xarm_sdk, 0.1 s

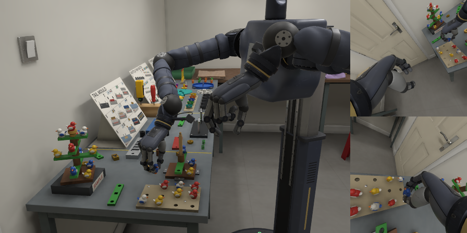R 526 60 900, 1 2 -100, 87 49 2, 15, tips 15 31 124, 24 61 125, 6 62 125, -10 42 56, -22 42 51. L 420 370 1131, 0 0 -100, -96 29 0, 28, tips 14 -25 125, 23 -68 125, 6 -68 125, -10 -40 66, -21 -39 60. Base. Camera 717 947 1374, -28 -91 -31, -95 30 -3
right.set_servo_cartesian([526.1, 59.8, 899.9, 178.9, -0.4, 119.3])
right.set_gripper_position(132)
right.move_thumb(14.9, 31.4, 124.2)
right.move_index(23.7, 61.1, 125.4)
right.move_middle(6.5, 61.6, 125.0)
right.move_ring(-9.9, 42.1, 56.3)
right.move_little(-21.8, 41.6, 50.7)
left.set_servo_cartesian([419.8, 369.7, 1131.3, 179.8, -0.2, -107.1])
left.set_gripper_position(245)
left.move_thumb(14.4, -25.4, 124.7)
left.move_index(23.3, -68.4, 125.2)
left.move_middle(6.3, -67.9, 125.4)
left.move_ring(-9.8, -40.1, 65.9)
left.move_little(-21.0, -39.2, 59.6)
base.move(0.0, 0.0, 0.0)

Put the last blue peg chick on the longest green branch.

right.set_servo_cartesian([506.1, 51.2, 902.0, 178.9, -0.3, 109.6])
right.set_gripper_position(4)
right.move_thumb(15.8, 42.3, 120.7)
right.move_index(22.7, 55.4, 123.9)
right.move_middle(6.0, 56.2, 123.4)
right.move_ring(-10.0, 41.9, 56.4)
right.move_little(-21.4, 41.6, 50.6)
left.set_servo_cartesian([419.7, 369.8, 1131.1, 179.9, -0.2, -107.1])
left.set_gripper_position(248)
left.move_thumb(14.5, -25.5, 124.7)
left.move_index(24.0, -68.2, 126.0)
left.move_middle(6.3, -67.1, 125.4)
left.move_ring(-9.9, -40.0, 65.9)
left.move_little(-21.5, -39.3, 59.1)
base.move(-0.1, 0.0, 0.0)
